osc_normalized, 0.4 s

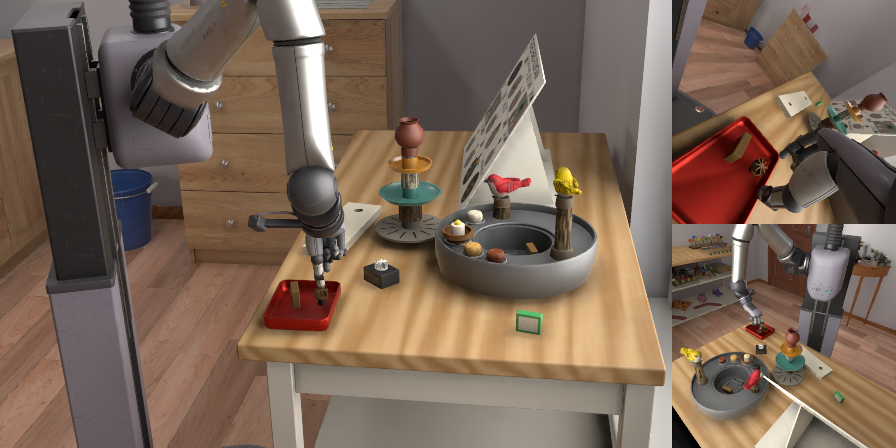R 272 -267 62, 0 1 -100, 33 94 1, 26, tips 12 12 104, 13 66 105, 5 36 62, -8 34 55. Base. Camera 111 -1516 672, 13 91 -39, 99 -16 -5

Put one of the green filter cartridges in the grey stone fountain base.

[0.259, -0.132, 0.015, -0.010, 0.004, -0.429, 0.35, 0.000, 0.000, 0.000, 0.000, 0.000, 0.000, 0.000, 0.000, 0.000, 0.000, 0.000, 0.000, 0.000, 0.000, 0.000]
